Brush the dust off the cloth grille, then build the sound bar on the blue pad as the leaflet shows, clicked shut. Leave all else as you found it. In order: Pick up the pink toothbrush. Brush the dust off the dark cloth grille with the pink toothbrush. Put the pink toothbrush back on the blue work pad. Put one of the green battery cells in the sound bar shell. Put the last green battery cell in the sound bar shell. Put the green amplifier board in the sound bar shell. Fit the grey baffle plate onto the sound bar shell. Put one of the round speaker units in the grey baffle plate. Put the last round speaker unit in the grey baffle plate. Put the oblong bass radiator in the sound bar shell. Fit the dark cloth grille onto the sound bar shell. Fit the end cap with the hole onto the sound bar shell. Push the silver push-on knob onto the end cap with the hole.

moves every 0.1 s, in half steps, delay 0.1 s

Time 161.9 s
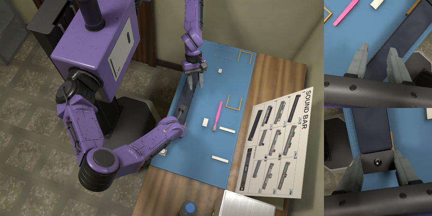C564 R509777359513592538595500469054e456675291 L531762401511587452402500478036e524705511

R500504500
R500500500
hold
R500498500
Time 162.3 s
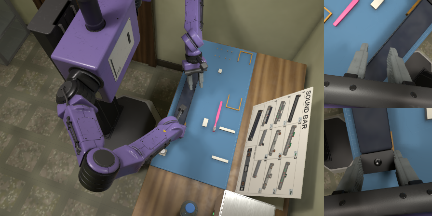C564 R509777359513592538595500469054e455675291 L531762401511587453402500478036e524705511

hold
hold
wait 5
R501498498500500500512
hold
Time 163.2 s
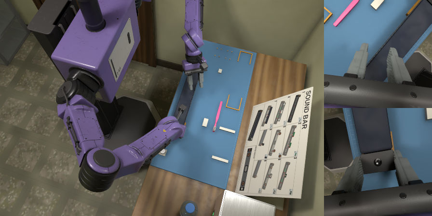C564 R509777359513592538595500469054e455675291 L532762401511587453402500478036e524705511

hold
R500498500
hold
hold
